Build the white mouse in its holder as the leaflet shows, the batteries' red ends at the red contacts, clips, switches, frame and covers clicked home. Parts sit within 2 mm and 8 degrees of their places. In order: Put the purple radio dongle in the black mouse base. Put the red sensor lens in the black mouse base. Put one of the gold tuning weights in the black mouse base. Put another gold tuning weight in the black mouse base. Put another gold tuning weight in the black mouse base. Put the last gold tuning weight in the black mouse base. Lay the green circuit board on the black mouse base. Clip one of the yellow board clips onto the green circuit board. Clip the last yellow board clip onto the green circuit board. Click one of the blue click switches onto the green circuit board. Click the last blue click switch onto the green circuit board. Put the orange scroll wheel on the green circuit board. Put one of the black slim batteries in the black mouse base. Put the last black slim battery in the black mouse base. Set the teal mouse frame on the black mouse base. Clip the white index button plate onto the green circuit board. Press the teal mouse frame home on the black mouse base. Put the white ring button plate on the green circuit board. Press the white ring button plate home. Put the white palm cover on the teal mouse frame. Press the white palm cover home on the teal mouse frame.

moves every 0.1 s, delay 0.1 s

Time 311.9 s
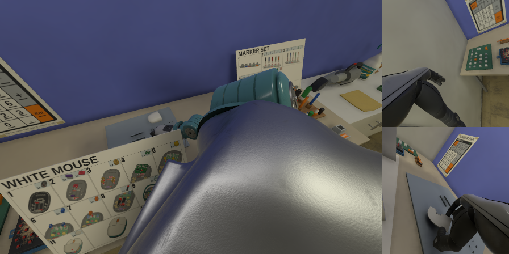C551 R469644341477597505413477543018t517523606i517568608m506544564e564604295 L380556155500600500594500465096t515512623i521394624m504394625e444555111 E431551

hold
R500501499
hold
hold
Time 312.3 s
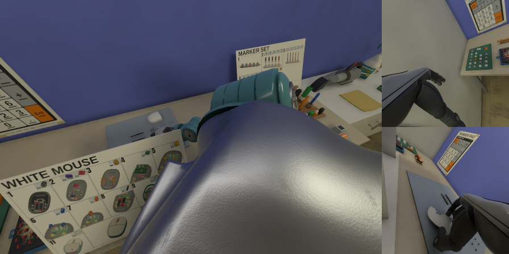C551 R469646341478597505413478544018t517523606i517568608m506544564e563604293 L380556155500600500594500465096t515512623i521394624m504394625e443555111 E431551

Rt498501500m500501500
hold
hold
R500501500
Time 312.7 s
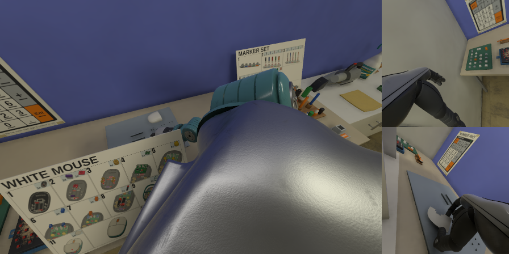C551 R469646341478597505413478544018t516523607i517568608m506544564e563604293 L380556155500600500594500465096t515512623i521394624m504394625e443555111 E431551

R500503501
R500503500t500501499i501496498m500500501
R500502500t500500499m500500502
Ri500496498
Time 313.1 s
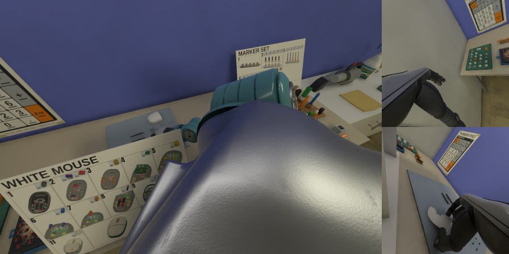C551 R469647341478597505413478544018t516523607i517568608m506545565e563604293 L380556155500600500594500465096t515512623i521394624m504394625e443555111 E431551

R500501500m500499502
hold
hold
hold
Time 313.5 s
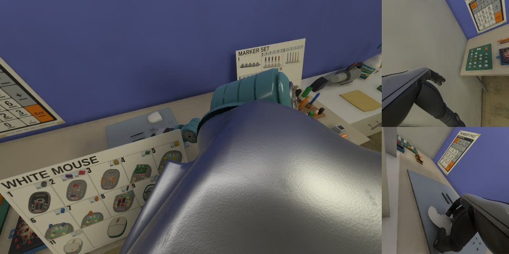C551 R469647341478597505413478544019t516522607i517568608m506544567e563604293 L380556155500600500594500465096t515512623i521394624m504394625e443555111 E431551

Ri500498500
Rt500500501i500499500
Rt500499500i500501500
Rt500498500i500502500
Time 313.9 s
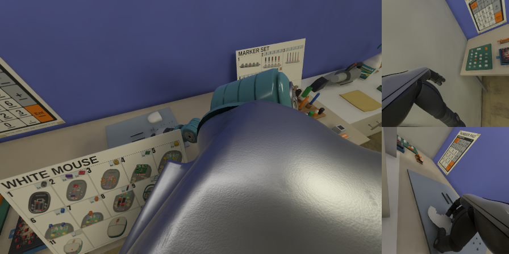C551 R469647341478597505413478544019t516522607i517568608m506544567e563604293 L380556155500600500594500465096t515512623i521394624m504394625e443555111 E431551

Rt500497500i500503500
Rt499497500i500503500
Rt499496500i499506499m500500503
Rt500498500m500500505
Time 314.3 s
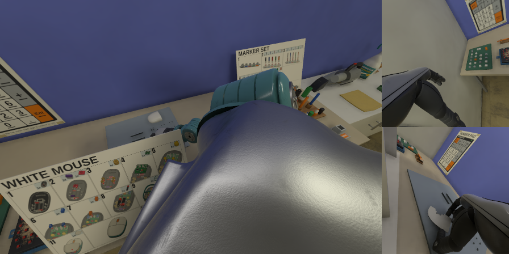C551 R469647341478597505413478544024t516519607i517572608m506543567e563604293 L380556155500600500594500465096t515512623i521394624m504394625e444555111 E431551

Ri499504500m500500505
Rm500500504
hold
hold
R500492500
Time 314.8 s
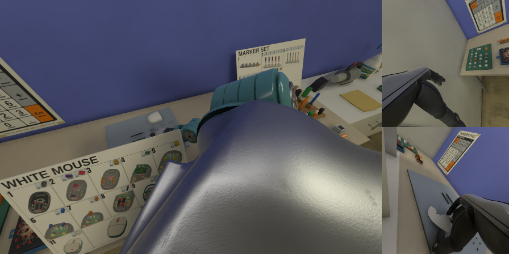C551 R469647341478597505413478544028t516517607i516576608m506543573e563604293 L380556155500600500594500465096t515512623i521394624m504394625e443555111 E431551

R500483500
R500481500500497500500
R501484500500493499500
R502491500500487498500
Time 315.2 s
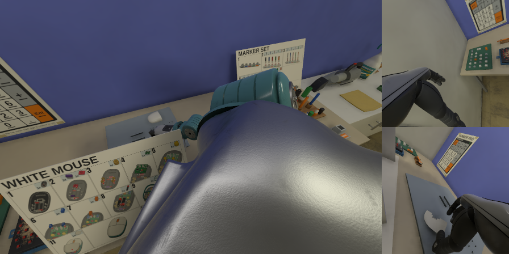C551 R469642341478597505412478542028t516517607i516576608m506543574e564603295 L380556155500600500594500465096t515512623i521394624m504394625e444555111 E431551

R502497500499481497500
R502501500499479497500
R503501499500478497500e507476541
R503501499500478497500
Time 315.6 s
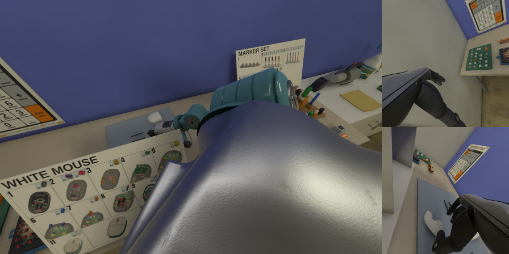C551 R470640340481598499404482519028t516517607i516576608m506543574e569595312 L380556155500600500594500465096t515512623i521394624m504394625e443555111 E431551

R502501499500479497500
R502501499500479497500
R502501499501479497500
R502501498501478498500
